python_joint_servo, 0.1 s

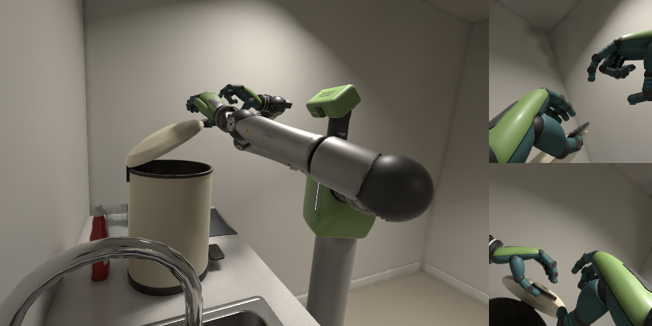R joints 100 23 -50 126 36 -85 63, 447 38 539, 71 41 -57, 50 27 82, 42, tips 15 9 118, 14 87 120, 6 44 74, -10 40 66, -21 39 59. L joints 124 65 -101 118 110 1 14, 513 100 502, 44 -80 -41, -40 24 -89, 34, tips 15 -22 124, 21 -71 125, 4 -71 125, -12 -72 122, -27 -74 109. Camera 416 863 496, -5 -98 -17, -100 4 7
right.servo_j([1.744, 0.406, -0.871, 2.196, 0.636, -1.488, 1.102])
right.gripper.move(0.042)
right.move_thumb(0.015, 0.009, 0.118)
right.move_index(0.014, 0.087, 0.120)
right.move_middle(0.006, 0.044, 0.074)
right.move_ring(-0.010, 0.040, 0.066)
right.move_little(-0.021, 0.039, 0.059)
left.servo_j([2.161, 1.141, -1.769, 2.054, 1.918, 0.016, 0.242])
left.gripper.move(0.034)
left.move_thumb(0.015, -0.022, 0.124)
left.move_index(0.021, -0.071, 0.125)
left.move_middle(0.004, -0.071, 0.125)
left.move_ring(-0.012, -0.072, 0.122)
left.move_little(-0.027, -0.074, 0.109)

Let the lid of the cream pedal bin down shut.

right.servo_j([1.743, 0.405, -0.872, 2.194, 0.636, -1.488, 1.101])
right.gripper.move(0.046)
right.move_thumb(0.015, 0.006, 0.123)
right.move_index(0.015, 0.089, 0.123)
right.move_ring(-0.010, 0.040, 0.065)
right.move_little(-0.021, 0.039, 0.058)
left.servo_j([2.138, 1.183, -1.855, 2.168, 1.848, 0.135, 0.138])
left.move_index(0.021, -0.071, 0.126)
